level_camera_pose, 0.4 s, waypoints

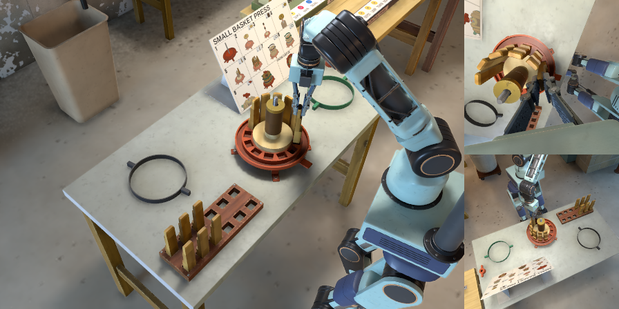R 205 964 1018, -2 100 0, 98 2 -20, 11. Base. Camera 1176, 0 76 65, 100 1 0
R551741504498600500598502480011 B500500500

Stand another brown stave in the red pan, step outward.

R551747504498600500598502480000
